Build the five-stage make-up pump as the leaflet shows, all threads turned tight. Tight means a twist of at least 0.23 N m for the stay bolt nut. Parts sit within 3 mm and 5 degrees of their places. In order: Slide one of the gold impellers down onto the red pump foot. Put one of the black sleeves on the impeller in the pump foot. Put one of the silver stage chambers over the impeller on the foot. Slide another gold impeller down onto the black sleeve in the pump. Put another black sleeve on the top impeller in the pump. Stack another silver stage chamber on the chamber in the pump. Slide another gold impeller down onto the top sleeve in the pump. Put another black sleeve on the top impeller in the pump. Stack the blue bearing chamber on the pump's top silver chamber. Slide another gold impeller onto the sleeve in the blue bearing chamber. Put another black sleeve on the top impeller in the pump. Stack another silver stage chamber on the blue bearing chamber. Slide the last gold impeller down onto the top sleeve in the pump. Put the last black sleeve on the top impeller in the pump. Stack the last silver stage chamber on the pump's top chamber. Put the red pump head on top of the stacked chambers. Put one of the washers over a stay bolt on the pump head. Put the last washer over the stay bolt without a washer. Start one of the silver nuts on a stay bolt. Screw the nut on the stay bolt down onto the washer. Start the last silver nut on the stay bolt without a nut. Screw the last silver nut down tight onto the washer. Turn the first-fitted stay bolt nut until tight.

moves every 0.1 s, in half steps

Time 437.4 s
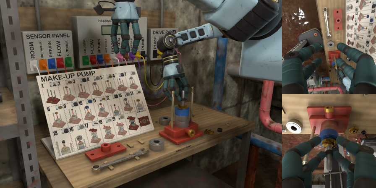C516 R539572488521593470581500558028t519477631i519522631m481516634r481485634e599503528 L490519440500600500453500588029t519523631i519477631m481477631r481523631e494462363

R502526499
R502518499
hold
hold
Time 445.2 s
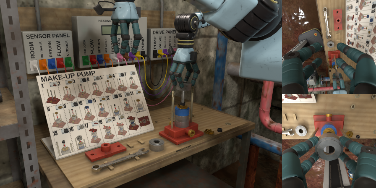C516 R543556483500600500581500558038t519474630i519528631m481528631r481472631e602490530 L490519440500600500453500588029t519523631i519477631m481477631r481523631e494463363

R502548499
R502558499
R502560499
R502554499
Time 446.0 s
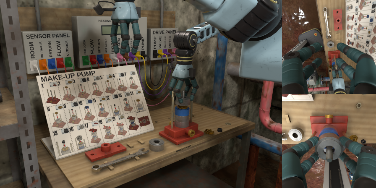C516 R543570483500600500581500558038t519474630i519528631m481528631r481472631e601497529 L490519440500600500453500588029t519523631i519477631m481477631r481523631e494463363

hold
R503506501
R501516502
R501524502
R502524499
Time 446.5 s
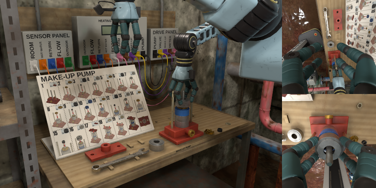C516 R543573483500600500581500558038t519474630i519528631m481528631r481472631e600498529 L490519440500600500453500588029t519523631i519477631m481477631r481523631e494463363

R502516499
hold
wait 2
Rt499506498i501488497m501488497r501512497
R502500499500498500500t500499500i500499500m500499500r500499500
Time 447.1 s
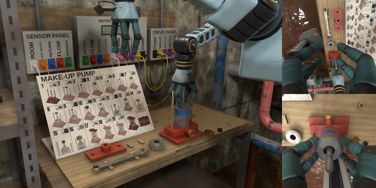C516 R542575483500600500581500558038t519473630i519528631m481528631r481472631e600499529 L490519440500600500453500588029t519523631i519477631m481477631r481523631e494463363

Rt500498500i500502500m500502500r500498500
R502494499t500497500i500504500m500504500r500496500
R502474499t500495500i500506500m500506500r500495500
R503446501501502502500t500494501i500506500m500506500r500495500
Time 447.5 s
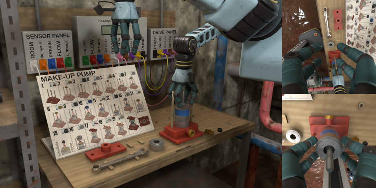C516 R542574483500600500581500559045t519469630i519531631m481532631r481468631e600499529 L490519440500600500453500588029t519523631i519477631m481477631r481523631e494463363

R505410502501506502500t500496501i500504500m500503500r500497500e512454508 Le499500503
R509388505500512500500e519442509
R517392519500524500500t499500500
R527416536499540498500
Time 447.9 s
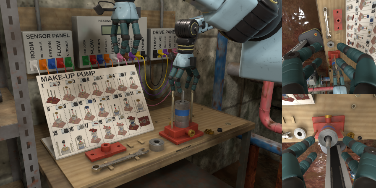C516 R543560484499600500583500555053t519465631i519535631m481535631r481466631e603490531 L490519440500600500453500588029t519523631i519477631m481477631r481523631e494463363

R542460562499566498500
R556500578500590500500
R565542579500608500500
R570572565500616500500
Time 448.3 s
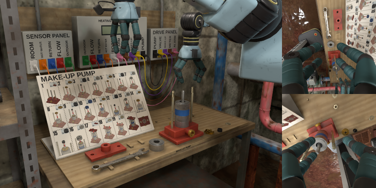C516 R551555496499600500599501511053t518466631i519535631m481535631r481466631e616490535 L490519440500600500453500588029t519523631i519477631m481477631r481523631e494463363

R570598535500618500500
R571614508499614498500e550548504
R573622483499606498500e538550501
R577622471500594500500e534552498
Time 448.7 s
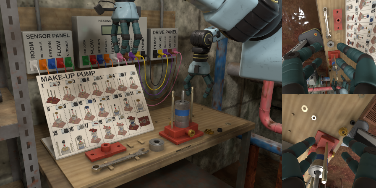C516 R562573500500600500585500448053t518466631i519535631m481535631r481465631e627497536 L490519440500600500453500588029t519523631i519477631m481477631r481523631e494462363

R580620463500584500500e531556495
R575612461500574500500
R560596467500556500500
R540574476500538500500
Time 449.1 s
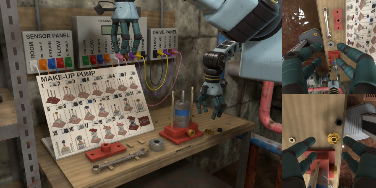C516 R574592494500600500555500416053t518466631i519535631m481535631r481465631e631507535 L490519440500600500453500588029t519523631i519477631m481477631r481523631e494463363

R520546487500520500500
R510522493
hold
hold
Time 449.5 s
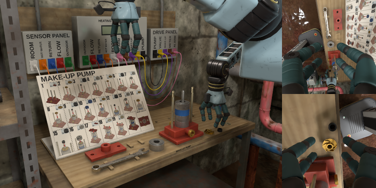C516 R577598492500600500547500412053t518466631i519535631m481535631r481465631e631510534 L490519440500600500453500588029t519523631i519477631m481477631r481523631e494463363

hold
R502510499t500502500i500496500m500496500r500504500
R504522500t500508499i500487498m500487498r500513498
R504534500t500504500i500495500m500495500r500505500
R504538498t500499500i500501500m500501500r500499500
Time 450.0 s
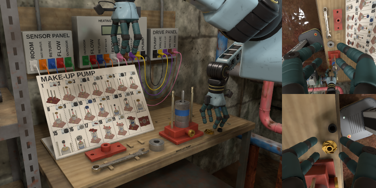C516 R577601492500600500547500412040t518471631i519527630m481528630r481473630e631511534 L490519440500600500453500588029t519523631i519477631m481477631r481523631e494463363

R504538498
R504532498
R504522498t500499500
hold
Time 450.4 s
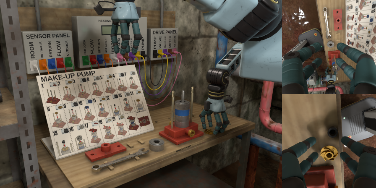C516 R578606492500600500547500412048t518467631i519532631m481532631r481469631e630514533 L490519440500600500453500588029t519523631i519477631m481477631r481523631e494463363

hold
hold
hold
Rm500487500r500513500
hold
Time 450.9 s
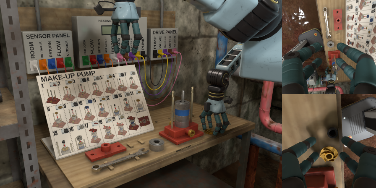C516 R578607492500600500547500412048t518467631i519532631m481528631r481473631e630514533 L490519440500600500453500588029t519523631i519477631m481477631r481523631e494463363

Rm500487500r500513500
Rm500486499r500513500
Rr500514499
Rm500485498r500515498
hold
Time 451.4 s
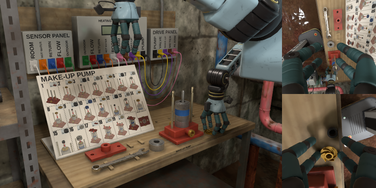C516 R578607492500600500547500412048t518467631i519532631m481526633r481474633e630514533 L490519440500600500453500588029t519523631i519477631m481477631r481523631e494463363

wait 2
R500478500500498500500e500484504
R499450503500492500500e506470508
R495410509500472500500e516448512
R491384515500450500500e525438513
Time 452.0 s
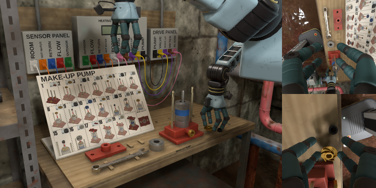C516 R577603492500600500549500413048t518467631i519532631m481526634r481474634e631510534 L490519440500600500453500588029t519523631i519477631m481477631r481523631e494463363

R485364522500432500500e525426511
R481358521500420500500
R477354517500412500500
R472356506501406497500
